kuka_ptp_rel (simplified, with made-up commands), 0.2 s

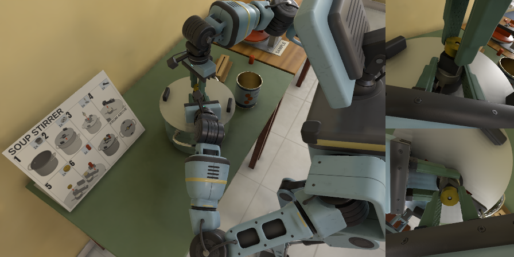R joints 135 1 -92 63 -71 97 -2, 535 33 243, 0 0 -100, 91 -42 0, 29. L joints 80 41 -53 122 -126 42 18, 533 36 198, 55 -78 -30, -82 -57 -1, 39. Torso joints 417. Base. Camera 254 633 906, 27 -53 -80, -89 -45 0

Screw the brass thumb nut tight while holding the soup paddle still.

R: PTP_REL {A1 1.03, A2 -0.31, A3 -1.80, A4 -0.25, A5 1.47, A6 -0.67, A7 23.98}
R: GRIP(0.0)
L: GRIP(28.7)
